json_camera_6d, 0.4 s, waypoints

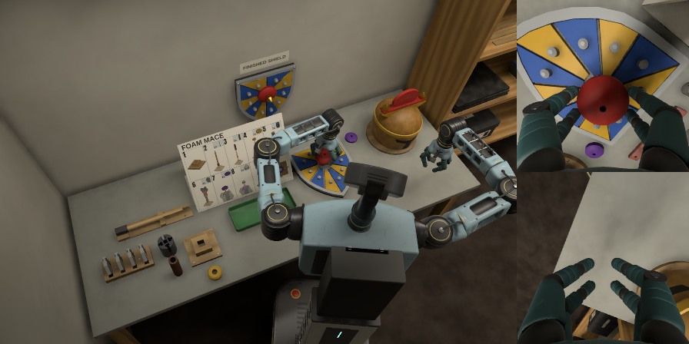R 684 -31 1682, 1 56 83, -78 -51 35, 22, tips 19 -19 131, 19 19 131, -19 19 131, -19 -19 131. L 276 -70 1784, 0 56 83, -80 -50 34, 65, tips 19 41 131, 19 -40 131, -19 -41 131, -19 41 131. Base. Camera 1515, 0 -56 -83
{"right": {"position": [0.684, -0.031, 1.682], "rotation": [-0.621, 0.651, -0.436, -0.784, -0.512, 0.353], "gripper": 0.022, "thumb": [0.019, -0.019, 0.131], "index": [0.019, 0.019, 0.131], "middle": [-0.019, 0.019, 0.131], "ring": [-0.019, -0.019, 0.131]}, "left": {"position": [0.276, -0.070, 1.784], "rotation": [-0.603, 0.659, -0.449, -0.798, -0.498, 0.340], "gripper": 0.065, "thumb": [0.019, 0.041, 0.131], "index": [0.019, -0.040, 0.131], "middle": [-0.019, -0.041, 0.131], "ring": [-0.019, 0.041, 0.131]}, "base": [0.000, 0.000, 0.000]}

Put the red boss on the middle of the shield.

{"right": {"position": [0.684, -0.031, 1.682], "rotation": [-0.621, 0.651, -0.436, -0.783, -0.511, 0.353], "gripper": 0.022, "thumb": [0.019, -0.019, 0.131], "index": [0.019, 0.019, 0.131], "middle": [-0.019, 0.019, 0.131], "ring": [-0.019, -0.019, 0.131]}, "left": {"position": [0.276, -0.060, 1.798], "rotation": [-0.604, 0.659, -0.448, -0.797, -0.498, 0.341], "gripper": 0.064, "thumb": [0.019, 0.041, 0.131], "index": [0.019, -0.039, 0.131], "middle": [-0.019, -0.039, 0.131], "ring": [-0.019, 0.039, 0.131]}, "base": [0.000, 0.000, 0.000]}
